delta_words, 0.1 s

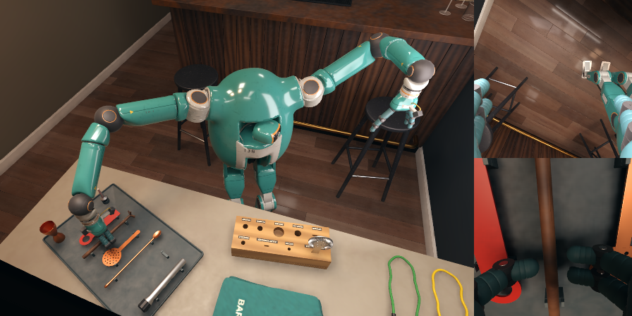R -517 1019 472, -2 100 -5, 80 -1 -60, 25, tips 0 -22 129, 12 21 130, -12 21 131. L 581 739 797, 0 100 0, -98 0 -19, 126, tips 0 75 145, 12 -74 147, -12 -74 147. Base. Camera 1048, -1 76 65, 100 1 0

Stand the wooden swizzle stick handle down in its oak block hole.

R down 8 near 1 tipaway 0 open 1t500500500i500501500m500500500 L right 0 B500500500
